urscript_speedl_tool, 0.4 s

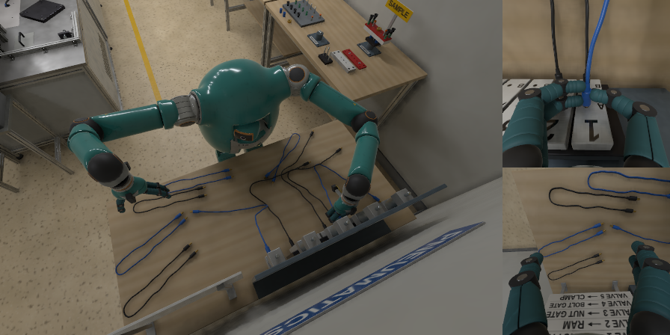R -338 719 253, 0 100 0, 92 0 40, 126, tips 0 -75 146, 12 74 147, -12 74 147. L 365 886 248, 6 98 -17, 94 0 35, 6, tips 0 13 129, 12 -9 130, -12 -11 130. Base. Camera 974, 2 88 47, 100 -2 0

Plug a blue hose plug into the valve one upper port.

speedl(in_tool([0.000, 0.000, 0.000, 0.00, 0.00, 0.00]), a=5) # right
rq_move(0) # right
set_thumb([0.000, 0.000, 0.000]) # right
set_index([0.000, 0.000, 0.000]) # right
set_middle([0.000, 0.000, 0.000]) # right
speedl(in_tool([-0.024, 0.001, 0.005, 0.00, 0.00, 0.00]), a=5) # left
rq_move(255) # left
set_thumb([0.000, 0.000, 0.000]) # left
set_index([0.000, 0.000, 0.000]) # left
set_middle([0.000, 0.000, 0.000]) # left
set_base([0.000, 0.000, 0.000])
